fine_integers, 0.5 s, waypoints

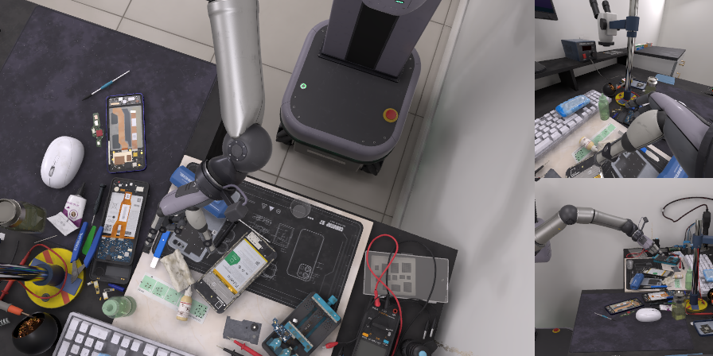R 699 -181 171, 70 17 -70, 24 -97 0, 61, tips 13 -11 103, 13 89 104, 5 36 63, -9 34 55. Camera 718 -20 912, -22 -9 -97, -35 94 -1
69852,-18056,17075,-27886,-3474,-11809,6062,1269,-1060,10321,1293,8878,10391,501,3645,6293,-854,3358,5541

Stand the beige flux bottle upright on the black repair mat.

70163,-18009,12291,-27889,-3489,-11839,6065,1251,-1032,10330,1288,8785,10454,482,3622,6299,-857,3358,5531
